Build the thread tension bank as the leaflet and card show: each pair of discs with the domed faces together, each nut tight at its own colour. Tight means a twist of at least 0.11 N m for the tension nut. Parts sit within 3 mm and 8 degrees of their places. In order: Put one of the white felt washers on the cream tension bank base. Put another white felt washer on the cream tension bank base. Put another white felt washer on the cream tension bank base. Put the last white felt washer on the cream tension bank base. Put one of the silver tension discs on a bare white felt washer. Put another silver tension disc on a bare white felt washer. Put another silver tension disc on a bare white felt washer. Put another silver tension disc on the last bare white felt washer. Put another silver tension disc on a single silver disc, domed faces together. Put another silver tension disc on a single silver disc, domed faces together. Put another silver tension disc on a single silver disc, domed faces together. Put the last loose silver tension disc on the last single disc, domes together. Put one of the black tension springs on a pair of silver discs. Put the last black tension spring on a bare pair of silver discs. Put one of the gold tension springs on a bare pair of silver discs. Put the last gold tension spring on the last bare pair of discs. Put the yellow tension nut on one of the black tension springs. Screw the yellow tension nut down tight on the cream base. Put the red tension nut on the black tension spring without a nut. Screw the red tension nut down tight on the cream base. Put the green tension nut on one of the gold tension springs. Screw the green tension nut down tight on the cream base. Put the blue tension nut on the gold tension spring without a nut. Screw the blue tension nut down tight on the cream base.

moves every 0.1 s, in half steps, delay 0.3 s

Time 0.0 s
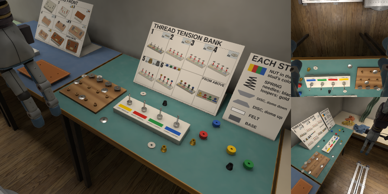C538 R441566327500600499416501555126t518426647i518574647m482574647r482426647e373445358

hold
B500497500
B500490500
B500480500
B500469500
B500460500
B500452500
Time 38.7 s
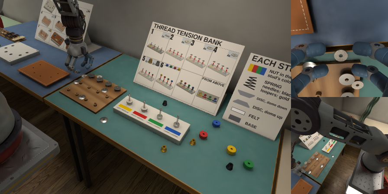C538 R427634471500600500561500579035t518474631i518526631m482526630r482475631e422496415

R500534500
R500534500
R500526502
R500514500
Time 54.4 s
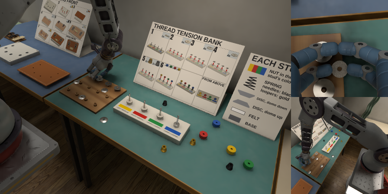C538 R447638468460587530560500580000t518493632i518506632m482518631r482481631e454500410

hold
hold
hold
Rm500494497
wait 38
R500494500
R500484500
R500466500r500506497
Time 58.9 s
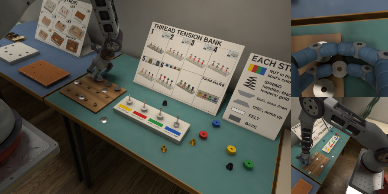C538 R447638468460587530560500580000t518492630i518504631m482518631r482481631e454500410

R502452498
R511436489500498500500
R523426478
R541428462
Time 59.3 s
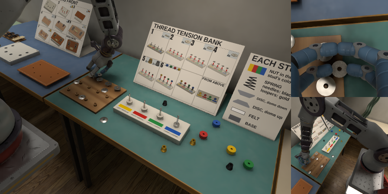C538 R447632468460587530560500580000t518492630i518504631m482518630r482481631e453495407

R552440448500498500500
R566458437
R568474431
R573488430
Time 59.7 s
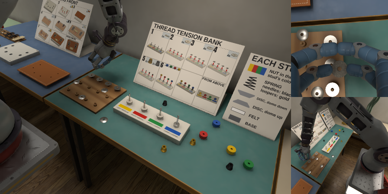C538 R455617460460587530559500580000t518492630i518504631m482518630r482481631e456483398

R573494430500496500500
R573498428
R573500428
R573500428
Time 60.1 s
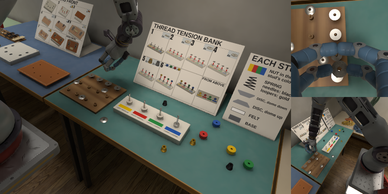C538 R472614444459586530558499582000t518492630i518504631m482518630r482481631e466478389

R573502428498498500500
R573500428
R573500430
R573500430500498500500
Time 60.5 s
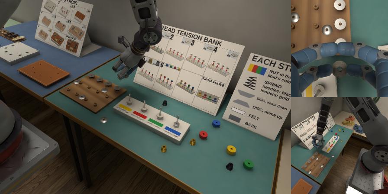C538 R485614431459586529557500582000t518492630i518504631m482518630r482481631e476478379

R575502430
R575502428
R573500428498498500500
R573500428
